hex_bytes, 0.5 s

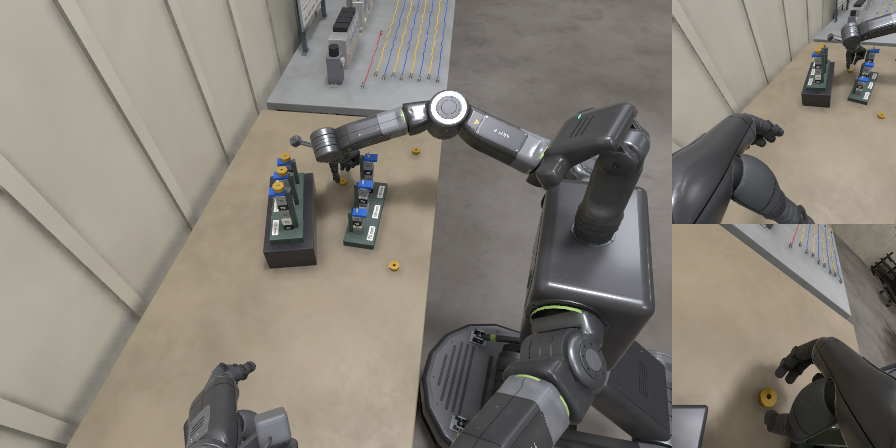R -48 820 872, 0 100 0, 40 0 92, 40, tips 15 19 124, 24 73 126, 6 75 125, -10 40 66, -21 39 59. L -135 536 137, 34 90 25, 60 0 -80, 96, tips 15 12 123, 21 -106 124, 4 -106 125, -13 -107 122, -28 -104 102. Base. Camera 871, -6 77 63, 100 8 0

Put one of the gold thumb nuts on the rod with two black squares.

7FC80E983800800800C1D80283980180078F8017FF7A5800800800800800800800800800800800800800000800800800800800800800800800800800800800800800800800800
